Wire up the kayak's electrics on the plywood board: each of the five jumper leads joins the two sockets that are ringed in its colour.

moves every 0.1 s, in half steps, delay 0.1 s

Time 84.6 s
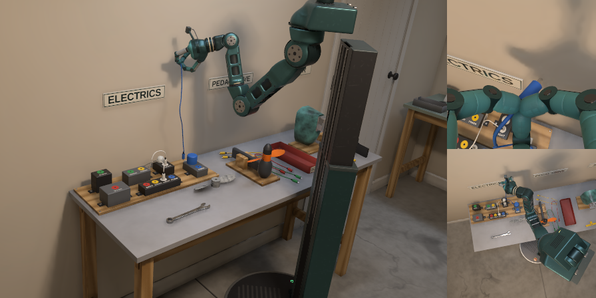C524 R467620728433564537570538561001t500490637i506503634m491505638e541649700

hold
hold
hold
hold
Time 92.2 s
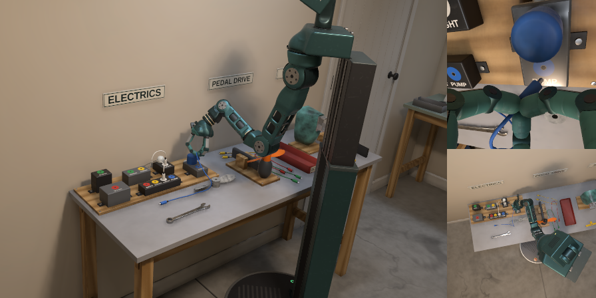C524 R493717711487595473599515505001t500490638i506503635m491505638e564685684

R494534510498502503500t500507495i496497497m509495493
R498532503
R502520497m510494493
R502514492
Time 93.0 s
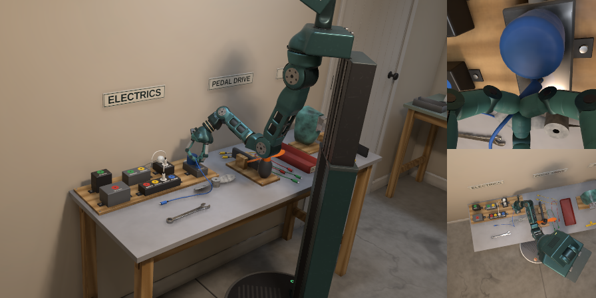C524 R493725711485595472599516504001t500490638i506503635m491505638e566686683

R503510502
R503506507505500496500t500508494i495497496m510494492
R503502511511500493500t500509494i494497496m511494491
R505502512517500491500t500510493i493496494m512493490
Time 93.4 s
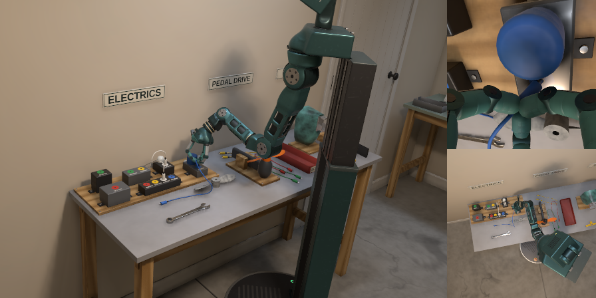C524 R494726711486595473599516504001t500490637i506503634m491505638e566686682

R505502512517500491500m513493490
R506502513517500491500i493496494
R506502513517500491500
R505502512515500490500
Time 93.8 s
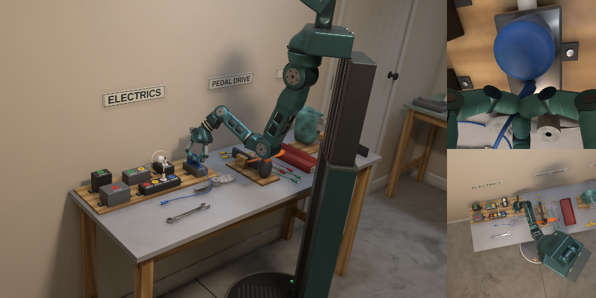C524 R494725713491598485599510506001t500490637i505503634m491505638e565686681

R505504512515500490500
R505504512517500491500
R504504509517500491500
R503506507
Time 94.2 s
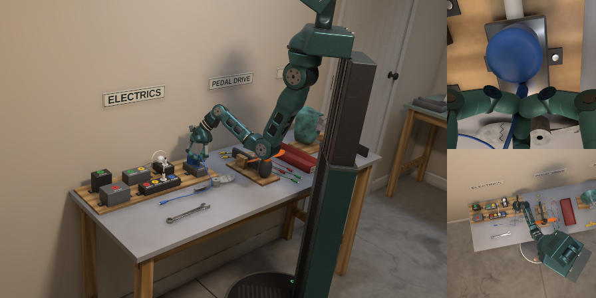C524 R495724715497600496600503506001t500490637i505503634m490506638e565686680

hold
R501506503501500498500
R501506503
hold
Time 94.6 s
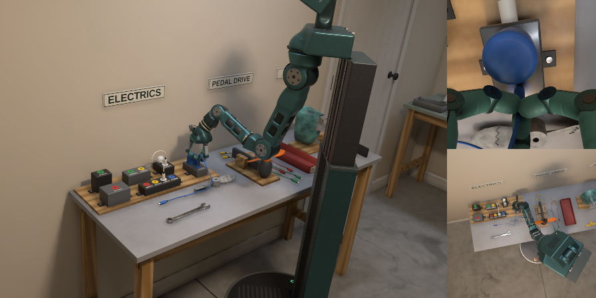C524 R495724716499600500600501506001t500490638i505503634m490506638e564686680

hold
hold
hold
R502508501
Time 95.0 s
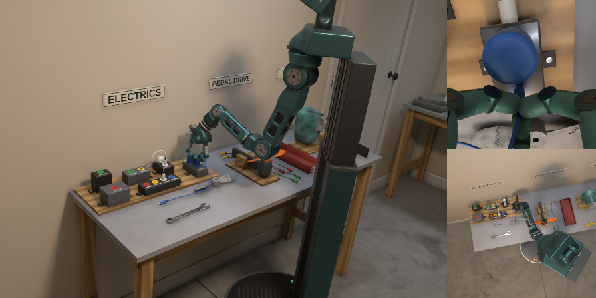C524 R495724716499600500600501506001t500490638i505503634m490506638e564686680

R500510500t500512491i491495492m516490486
R500512500i490494491m517490486
R500516500
R502520501
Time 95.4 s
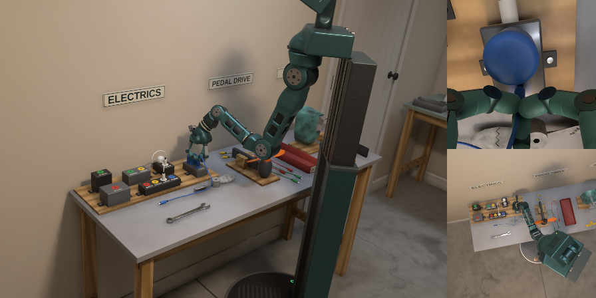C524 R495725716499600500600501506001t500490638i505503634m490506638e564686680

R502524501
R503526502
R502522501
R502524501
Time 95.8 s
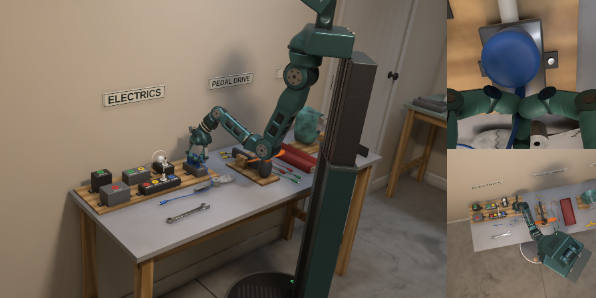C524 R495726716498600500600502506002t500490637i505503634m490506638e565686679

hold
hold
hold
R501526503
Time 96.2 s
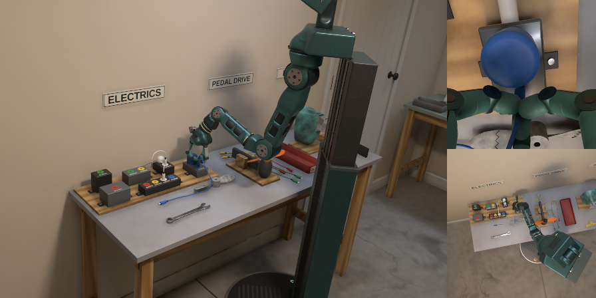C524 R495726716498600500600502506002t500490637i505503633m490506638e565687679

R501528503
hold
hold
R499514502501500498500t500510493i492495494m515491489
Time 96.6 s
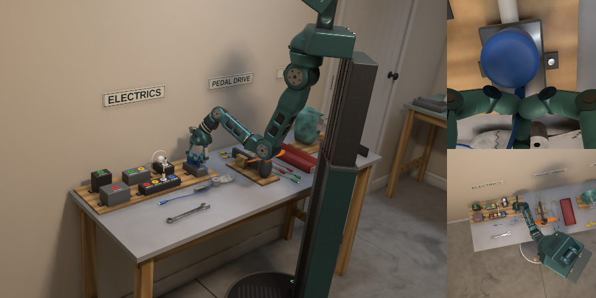C524 R495726716498600500600502506002t500490637i505503633m490506637e565687679

R499502502t500502497i500500499m507496494
R499500502500500500500t500493499i509505502m496502498
Rt500490500i512507503m493504499
R500498500t500489501i511507503m492505500
